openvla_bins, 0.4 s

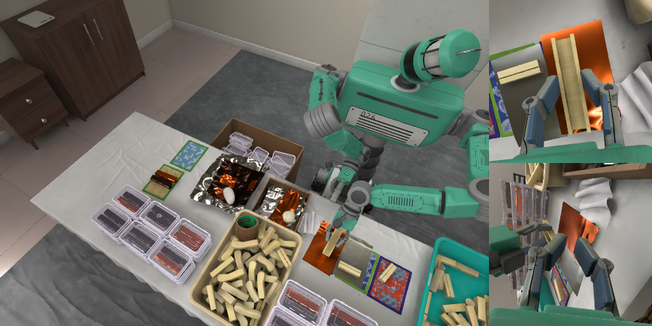R 357 146 1149, -50 86 -12, 23 27 93, 13. L 329 287 1059, -28 85 45, -82 -45 35, 28. Base. Camera 1095, 0 -61 -80

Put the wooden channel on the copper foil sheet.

128 128 128 128 128 128 28 118 146 152 130 127 125 40 128 128 128
